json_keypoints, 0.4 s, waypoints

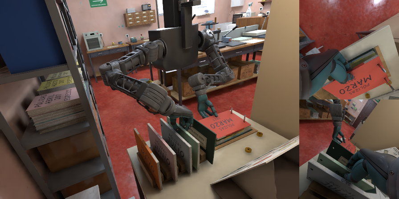R 506 -427 144, 1 4 -100, 12 99 4, 15, tips 15 32 125, 24 62 125, 7 62 125, -10 41 66. L 452 -143 49, 92 -12 -37, 38 4 93, 4, tips 14 -33 124, 21 -51 126, 4 -53 126, -12 -54 123. Base. Camera 918 -785 569, -78 43 -45, 54 83 -12
{"right": {"points": [505.5, -431.9, 264.3, 504.0, -444.6, 143.7, 508.4, -410.1, 145.1], "thumb": [15.2, 32.3, 124.6], "index": [23.7, 62.0, 125.1], "middle": [6.8, 62.2, 125.1], "ring": [-10.1, 40.6, 65.7]}, "left": {"points": [341.8, -128.6, 92.8, 456.9, -142.7, 59.6, 448.0, -143.8, 37.6], "thumb": [13.8, -33.2, 124.0], "index": [20.8, -51.4, 126.0], "middle": [4.5, -52.6, 125.9], "ring": [-12.2, -53.9, 122.5]}, "base": [0.0, 0.0, 0.000]}

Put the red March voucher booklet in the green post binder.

{"right": {"points": [505.1, -432.0, 260.9, 503.6, -445.2, 140.3, 508.0, -409.8, 141.7], "thumb": [15.1, 32.3, 124.7], "index": [23.7, 62.1, 125.1], "middle": [6.8, 62.3, 125.0], "ring": [-10.1, 40.6, 65.8]}, "left": {"points": [343.7, -129.3, 95.5, 455.9, -142.7, 53.9, 447.4, -142.9, 35.8], "thumb": [19.7, -70.2, 106.0], "index": [18.7, -27.3, 113.9], "middle": [4.7, -48.4, 123.6], "ring": [-10.9, -43.5, 117.3]}, "base": [0.0, 0.1, 0.000]}
